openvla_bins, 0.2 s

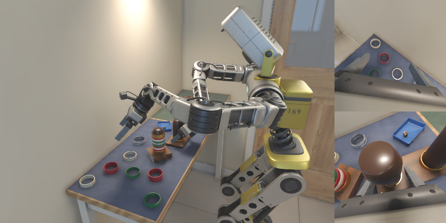R 54 127 1192, -53 54 66, 56 -36 75, 76. L -187 73 958, -65 71 29, -4 -41 91, 110. Base. Camera 640, -3 -91 -41

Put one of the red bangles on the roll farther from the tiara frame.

130 126 126 128 128 128 176 127 130 129 128 129 128 255 128 128 128
